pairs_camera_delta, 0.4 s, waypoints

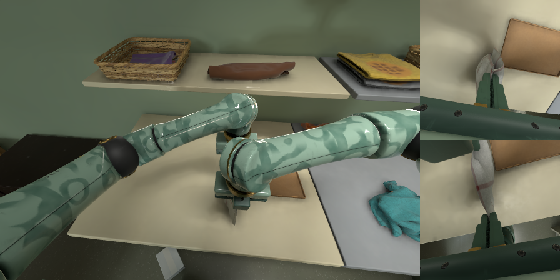R 72 155 436, 5 56 82, 99 5 -9, 3. L 81 77 529, 7 70 71, 99 2 -12, 3. Base. Head 6 46. Camera 1407, 0 -70 -72

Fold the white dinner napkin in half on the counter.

R: position x=-13 y=+5 z=+7 rotation rx=-0.1 ry=+1.3 rz=-0.8 grip=-3 | L: position x=-13 y=+6 z=+7 rotation rx=-0.1 ry=+1.0 rz=-1.0 grip=-3 | base forward=+0 left=+0 turn_left=+0.0
